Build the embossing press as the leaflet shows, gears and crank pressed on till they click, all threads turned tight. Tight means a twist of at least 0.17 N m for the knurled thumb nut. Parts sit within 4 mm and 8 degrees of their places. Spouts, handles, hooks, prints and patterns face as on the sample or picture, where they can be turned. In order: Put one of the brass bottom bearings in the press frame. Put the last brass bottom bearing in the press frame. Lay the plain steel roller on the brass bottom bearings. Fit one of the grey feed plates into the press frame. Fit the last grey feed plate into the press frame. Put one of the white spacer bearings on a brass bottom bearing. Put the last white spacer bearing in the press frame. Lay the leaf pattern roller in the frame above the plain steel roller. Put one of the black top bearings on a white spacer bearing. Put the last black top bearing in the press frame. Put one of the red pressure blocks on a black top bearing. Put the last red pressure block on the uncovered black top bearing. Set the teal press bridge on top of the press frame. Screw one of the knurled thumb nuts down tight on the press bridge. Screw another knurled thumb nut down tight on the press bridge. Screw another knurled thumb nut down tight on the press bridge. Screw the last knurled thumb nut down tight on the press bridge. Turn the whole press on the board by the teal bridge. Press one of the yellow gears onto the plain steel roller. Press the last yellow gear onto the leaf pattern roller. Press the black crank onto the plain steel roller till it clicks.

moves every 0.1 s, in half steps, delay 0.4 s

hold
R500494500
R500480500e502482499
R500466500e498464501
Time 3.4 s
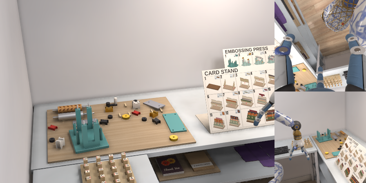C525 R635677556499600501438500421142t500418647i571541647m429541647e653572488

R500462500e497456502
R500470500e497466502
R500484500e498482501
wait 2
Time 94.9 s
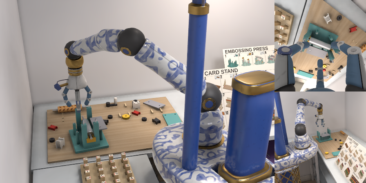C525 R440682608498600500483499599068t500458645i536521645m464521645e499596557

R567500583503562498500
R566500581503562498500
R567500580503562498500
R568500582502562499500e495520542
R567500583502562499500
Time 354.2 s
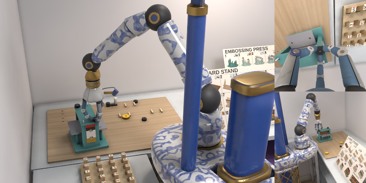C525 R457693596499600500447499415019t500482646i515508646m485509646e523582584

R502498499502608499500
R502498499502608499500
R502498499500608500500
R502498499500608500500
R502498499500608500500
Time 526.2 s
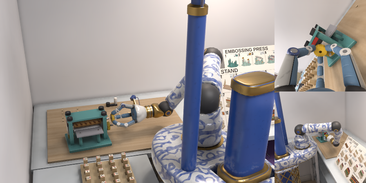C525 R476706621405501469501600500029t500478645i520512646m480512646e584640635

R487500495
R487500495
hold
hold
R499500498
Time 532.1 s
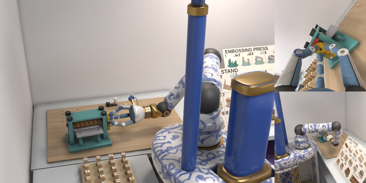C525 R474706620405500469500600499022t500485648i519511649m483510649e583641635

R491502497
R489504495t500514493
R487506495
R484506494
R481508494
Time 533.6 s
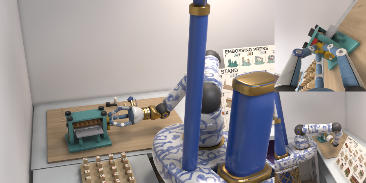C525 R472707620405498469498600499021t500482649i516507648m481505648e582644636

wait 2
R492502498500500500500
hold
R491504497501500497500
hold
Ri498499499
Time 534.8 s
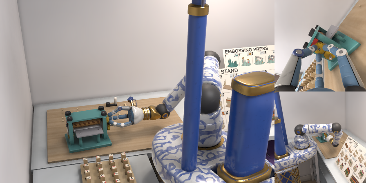C525 R472707620405497469497600499020t500482649i516507648m481506648e582644635

R499500498
R500500500
R503498501501500497500
R507496503501500494500
hold
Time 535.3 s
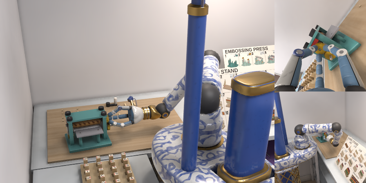C525 R472706620405498469498600499020t500484649i516509648m481507648e582643635

Rt500511495i497497499m504496498
R503502501
Rt500510496i497498499m503497499
Rt500496499i504502499m496502499
hold
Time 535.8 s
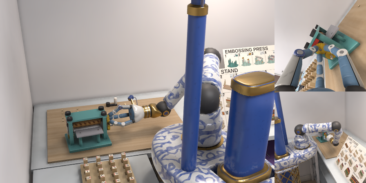C525 R473705620405500469500600500020t500486648i516510648m481509649e582641635

Rt500496499
Rt500496499i504502500m496503500
Rt500496499i504502499m497503499
Rt500495499i504502499m497503499
Rt500494500i504502499m497503499
Rt500493500i505502500m497503500
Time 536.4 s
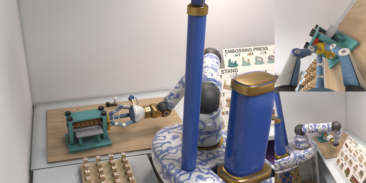C525 R474706620405500469500600500028t500482647i519512648m478511648e583641635

Rt500492501i505502500
Rt500493500
Rm499501500
Rt500498500
hold
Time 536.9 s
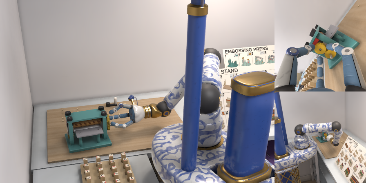C525 R474706620405500469500600500041t500474646i525515647m473515647e583641635

R496500498
R487500495
R479502490
R483502493
R491500497
hold
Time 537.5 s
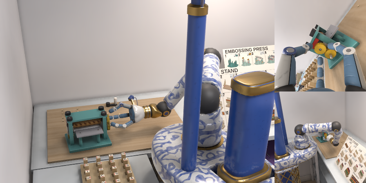C525 R473706620405500469500600500048t500468647i528516647m472516647e583641635

hold
Rt500498500i491495500m509495500
Rt500513501
Rt500512501i491495500m510494500
Ri494497500
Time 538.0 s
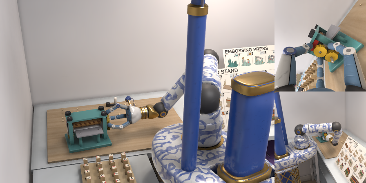C525 R470706619405500469500600500048t500468646i528516647m472516647e581642636

Ri491495499m510494498
Ri489494497m512493496
Ri487494496
Rt500505499i485493494m511494496
Ri484493493
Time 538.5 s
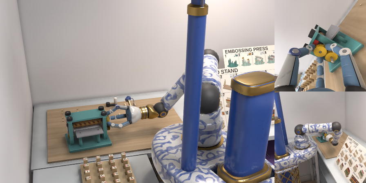C525 R470706619405500469500600500032t500476648i521512648m479512649e581642636

Ri484493493
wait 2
R502498499
R504498499
R507498503
R509498503
hold
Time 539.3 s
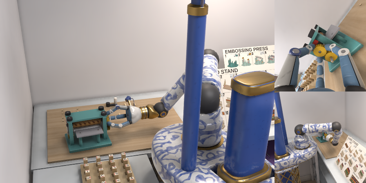C525 R470706619405500469501600500031t500476649i519511648m479511649e581642636

hold
hold
R496500498
R492500496
hold
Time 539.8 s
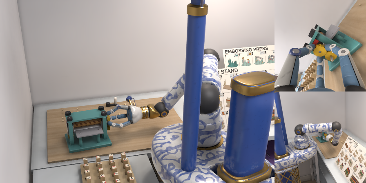C525 R471706619405500469501600500031t500476649i519512648m478511649e581642635

R496498498
hold
hold
Rt500490499i508504500m494504500
Rt500489498i509505500m490506500
Rt500491497i508505499
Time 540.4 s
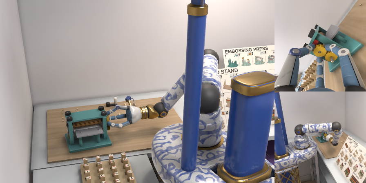C525 R470706619405500469501600500031t500476649i519512648m478511649e581642636

Rt500488498i509506500
Rt500483499i504503500m501499500
Rt500492502i500500501m503498500
Rt500503502i498498500m503499499
Rt500510501i498498499m502500498
Rt500509500
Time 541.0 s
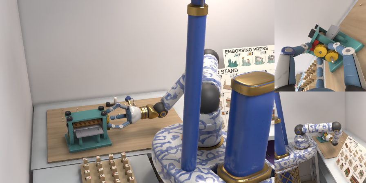C525 R470706619405500469500600500054t500464646i529517648m469517649e581642636

Rt500507499
Rt500508499
hold
R503502501t500508498
R513502505t500508497
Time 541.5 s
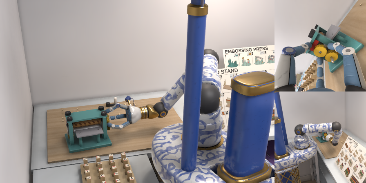C525 R470706619405500469500600500049t500466647i527516647m473515647e581642636

R526502509
R531500510t500500499
R527498508t500495502
R518498505t500494502
hold
R501500502
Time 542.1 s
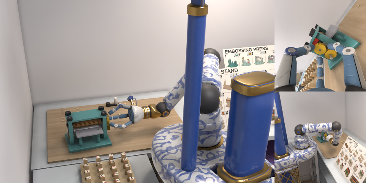C525 R474706620405500469500600500043t500474645i527516647m473515647e582641635

hold
R500500500
hold
hold
Rt500505500i496497500m504498500
hold
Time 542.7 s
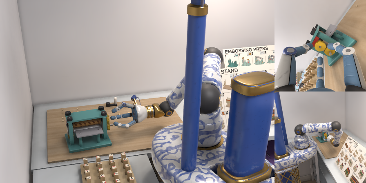C525 R477706621405500469500600500047t500468647i527516647m473515647e584640635

hold
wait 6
R511488505502498499500
R521478512502496496500
R514482531508484487500
R502490552518470477500
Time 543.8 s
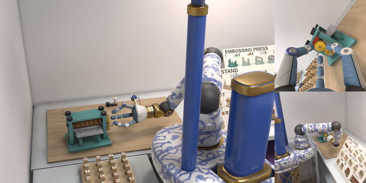C525 R477706621405500469500600500038t500473647i523513647m477513647e584640635

R492496566524460469500
R490494570527456465500
R488496571527454462500
R487498572529454461500
R487498572531454464500
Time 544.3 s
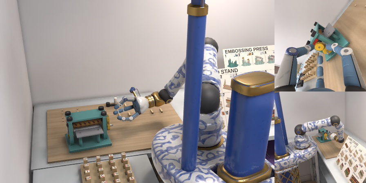C525 R479703629412515455512599511038t500473647i523513647m477513647e578629634

R486498571534454469500
R486500571539454473500
R488502567542454476500
R494502558544454482500
R498502550544454486500
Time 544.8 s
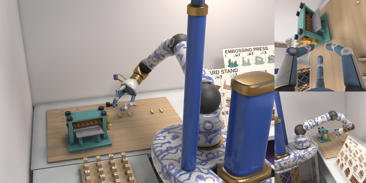C525 R477703649449555434531583546038t500473647i523513647m477513647e549624632

R499502547546454493500
R499504552547452497500
R496502561547452501500
R491504572546454507500
R486504578546454510500
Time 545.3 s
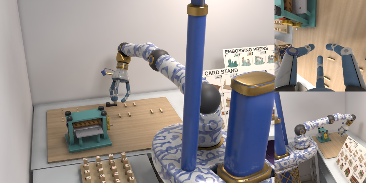C525 R476704665487585450514552584038t500473647i523513647m477513647e527640628

R485504583547454511500
R486504578546456510500
R488506564539462507500
R493516539525476505500
R498526521512488504500
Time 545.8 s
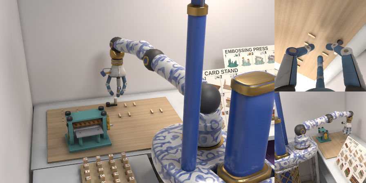C525 R474704685496599488473511596038t500473647i523513647m477513647e521638625

R500520507507494503500
R501510502
hold
hold
hold
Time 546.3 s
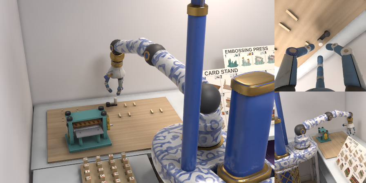C525 R472708697491599510451487586038t500473647i523513647m477513647e522632624

R500500500
hold
hold
hold
hold
hold
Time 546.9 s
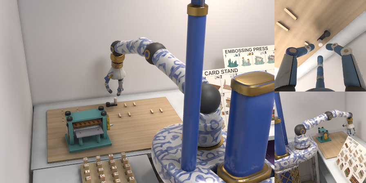C525 R472709697491599512451485586038t500473647i523513647m477513647e523631624

hold
R503500501
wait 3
R498510501
R497524502
R496536505
R496540505
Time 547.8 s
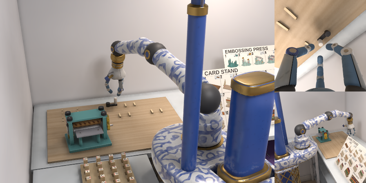C525 R473709698491599512451485586038t500473647i523513647m477513647e523631624

R496534505
R498526504
R498516501
hold
R500500500
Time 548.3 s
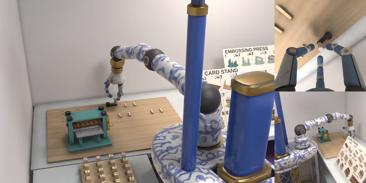C525 R472717699491599511451486586038t500473647i523513647m477513647e522638625

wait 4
Rt500505502i496498501m504498501
hold
Rt500505502i496498501m504498501
Rt500507500i496498501m504498501
Rt500509499i496498501m504498501
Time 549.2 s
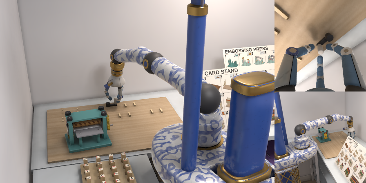C525 R472720699491599512451485586038t500473647i523513647m477513647e521642625

Rt500510498i495497500m505497500
Rt500507498i494497499m506496499
Rt500504499i493496498m507496498
Rt500503499i493496498m507496498
Rt500504499i493496498m508496497
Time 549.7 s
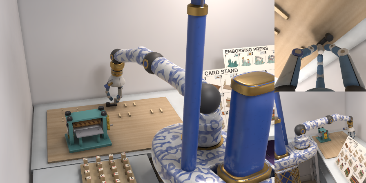C525 R472720699491599512451485586023t500483648i518510649m482511649e521642625

Rt500506498
Rt500507497
Rt500508496m507497497
R504500488t500508496
R509500474t500508496
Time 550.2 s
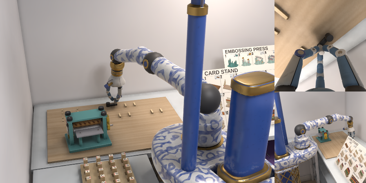C525 R472720699491599512451485586013t500488647i514508649m487507649e521642625

R515498463
R518498459
R516498460
R513500466
R507500483
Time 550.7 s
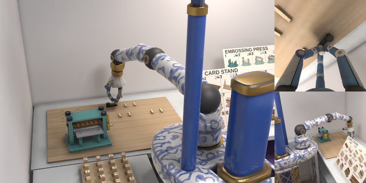C525 R472720696491599512451485586012t500490647i514508649m487508649e522635624

R504500495
R502500499
hold
Rt500495499i504502500m496503500
Rm496502500
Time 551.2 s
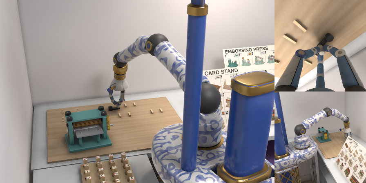C525 R476720687491599512451485586012t500491647i514509649m487508649e524620621

Rt500495499i504502500m496502500
Rt500495499i504503500m496502500
Rt500493500i504502499m496502499
Rt500491501i504502499m496502499
Rt500491501i504502499m496502499
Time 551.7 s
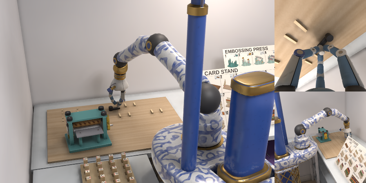C525 R476720687491599512451485586017t500488646i516510649m484510649e525620621

Rt500494501i503502499m497501499
Ri502501499m498501499
hold
Ri500500499
hold
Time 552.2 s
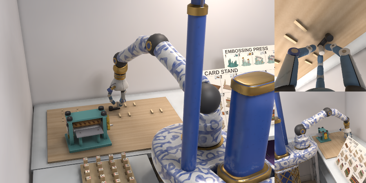C525 R476720687491599512451486586032t500477646i521513648m479512648e525620621

hold
R500488500
R500474500
R500464500
R500458500
R500462500
R500472500
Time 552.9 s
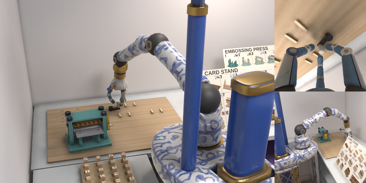C525 R476718687491599512451486586037t500474647i523513647m477513647e525620621

R500484500
R500492500
hold
hold
hold
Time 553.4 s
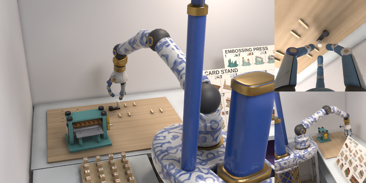C525 R476709687491599512451485586037t500474647i523513647m477513647e526615620

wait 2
R497494499500508500500t500502499i498498499m503498499
R496488498497516499500t500507498i492495497m509495497
R493490497497530499500t500502499i497498499m503498499
R491496497496546501500t500506498i492495497m508495497
R486500497494556499500t500497502i504502502m496502502
R486500497494562499500t500497502
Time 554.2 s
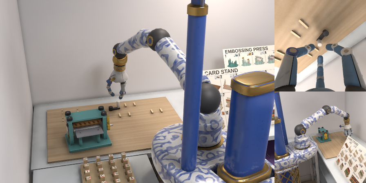C525 R476708687491599512453486587036t500474646i522513646m478513647e525614619

R485498496494564499500
R487498495496564501500
R488498496496564501500
R488498496495564503500
R486498497495564503500
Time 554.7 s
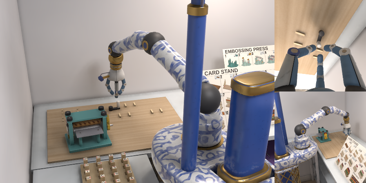C525 R473707687496599509495490599029t500477646i519511646m481511646e520618618

R486498497495564503500
R488500496498564504500
R488498496499564506500
R489498498498558504500
R491500497498550504500
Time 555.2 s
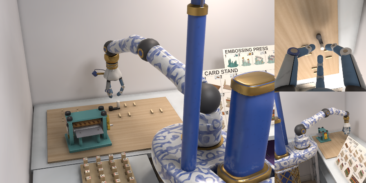C525 R469706685499600505553496585033t500475647i522512647m479512647e515625617

R493512497499534503500
R497520499498516501500
R498516501498506501500
R500508500
hold
